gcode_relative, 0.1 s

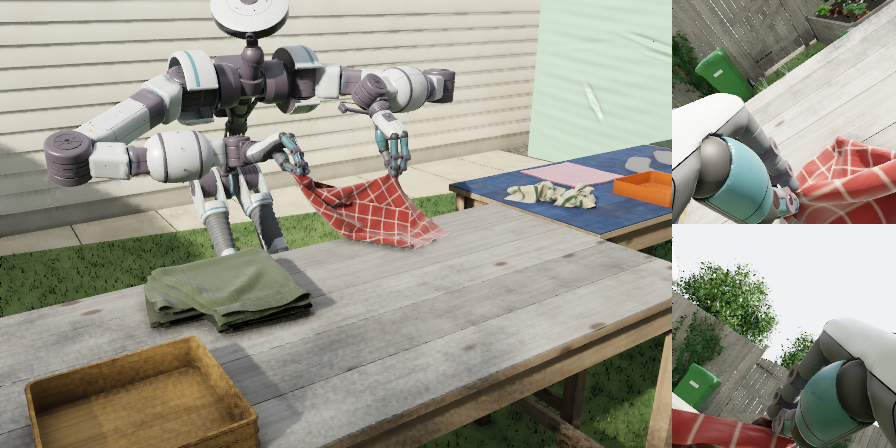R 641 -94 996, 83 17 -52, 49 20 85, 0, tips 20 52 153, 31 61 155, 6 63 155. L 676 183 966, 17 1 -99, -99 -1 -17, 0, tips 21 -48 154, 29 -64 155, 7 -61 155. Base. Camera 2004 -803 1383, -81 48 -33, 52 86 -2

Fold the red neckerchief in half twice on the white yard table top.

T1 G91 G1 X5.9 Y1.5 Z4.3 A-0.2 B2.3 C-0.4 S0.0
T2 G91 G1 X2.6 Y1.3 Z2.2
